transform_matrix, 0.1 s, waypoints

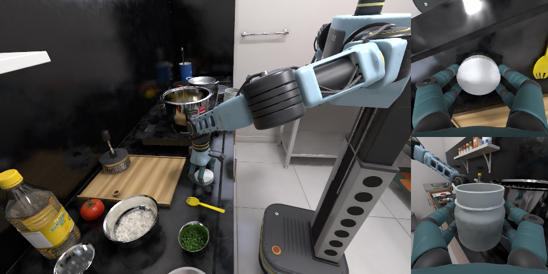R 440 -47 208, 47 88 0, 88 -47 0, 71, tips 19 -43 130, 19 45 132, -19 45 131, -19 -43 131. L 493 257 18, 0 0 -100, 15 99 0, 62, tips 19 37 130, 19 -41 131, -19 -39 131, -19 36 131. Base. Camera 291 756 535, 29 -79 -54, -95 -31 -5
right matrix: 0.000 0.882 0.472 0.440 0.004 -0.472 0.881 -0.047 1.000 0.002 -0.003 0.208; gripper: 0.071; thumb: 0.019 -0.043 0.130; index: 0.019 0.045 0.132; middle: -0.019 0.045 0.131; ring: -0.019 -0.043 0.131
left matrix: -0.989 0.147 0.002 0.493 0.147 0.989 0.003 0.257 -0.002 0.003 -1.000 0.018; gripper: 0.062; thumb: 0.019 0.037 0.130; index: 0.019 -0.041 0.131; middle: -0.019 -0.039 0.131; ring: -0.019 0.036 0.131
base: 0.000 0.000 0.000

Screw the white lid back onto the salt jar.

right matrix: 0.000 0.881 0.472 0.440 0.002 -0.472 0.881 -0.046 1.000 0.001 -0.002 0.208; gripper: 0.057; thumb: 0.019 -0.011 0.124; index: 0.019 -0.003 0.118; middle: -0.019 -0.002 0.118; ring: -0.019 0.002 0.118
left matrix: -0.989 0.147 0.003 0.493 0.147 0.989 0.003 0.258 -0.002 0.003 -1.000 0.029; gripper: 0.047; thumb: 0.019 0.011 0.125; index: 0.019 0.001 0.119; middle: -0.019 0.002 0.119; ring: -0.019 -0.001 0.119
